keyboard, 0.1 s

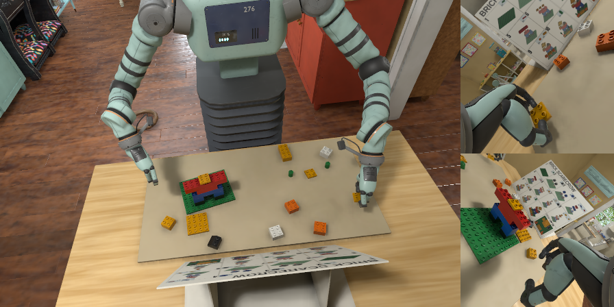R -290 700 544, 0 100 0, 50 0 -87, 28, tips 13 11 91, 13 67 91, 5 37 62. L 321 771 485, 0 100 0, 11 0 99, 16, tips 14 -19 91, 14 -59 91, 5 -37 55. Base. Camera 1594, -6 75 66, 100 8 0

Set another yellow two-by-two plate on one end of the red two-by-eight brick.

L> a22 r6 w4 q1 x15
